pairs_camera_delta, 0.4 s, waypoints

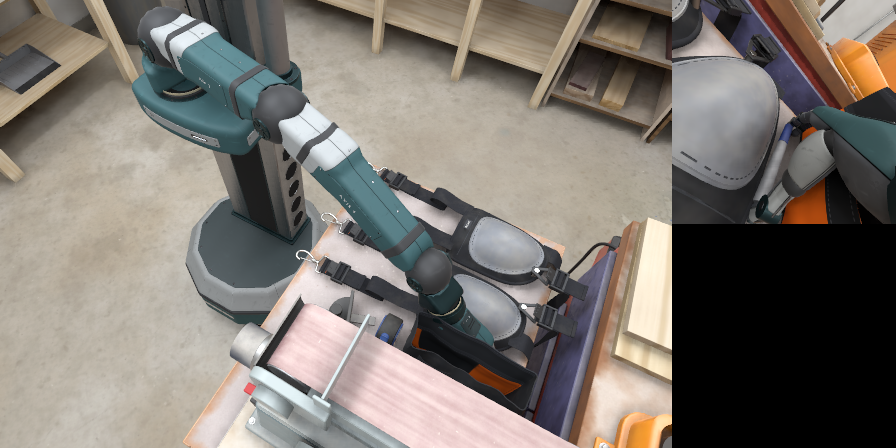R 242 249 850, -6 62 78, 83 47 -31, 96, tips 16 -20 118, 21 114 120, 4 110 122. Camera 1678, -1 -53 -85

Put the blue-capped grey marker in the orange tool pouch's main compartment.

position x=+0 y=-9 z=-13 rotation rx=+0.1 ry=-0.1 rz=+0.1 thumb thumb_x=-1 thumb_y=+6 thumb_z=+2 index index_x=-1 index_y=-11 index_z=+4 middle middle_x=+0 middle_y=-1 middle_z=+0
